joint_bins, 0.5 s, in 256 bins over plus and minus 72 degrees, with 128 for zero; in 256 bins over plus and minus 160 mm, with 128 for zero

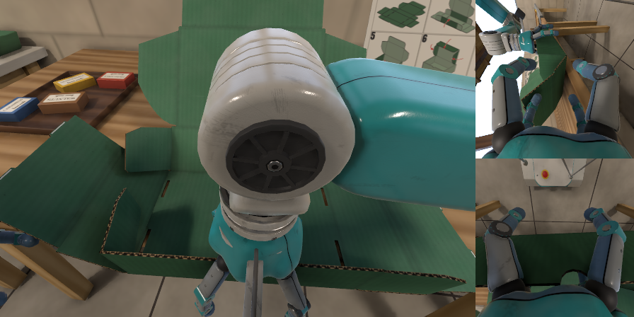R joints 48 11 -74 105 45 -99 49, 275 7 772, 5 0 -100, 70 72 4, 110, tips 0 -62 123, 62 0 123, 0 62 123, -62 0 123. L joints -25 47 -7 109 125 -64 -60, 237 267 820, 22 -95 -21, -70 0 -72, 73, tips 0 44 123, 44 0 123, 0 -42 123, -44 0 123. Torso joints 449. Base. Head 7 42. Camera 158 10 1049, 74 9 -67, 12 -99 0

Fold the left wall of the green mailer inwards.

128 128 128 128 128 128 128 218 128 128 128 128 128 128 128 128 127 128 128 128 129 128 127 127 128 128 128 156 128 128 128 128 128 128 128 126 128 128 128 128 128 128 128 128 128 128
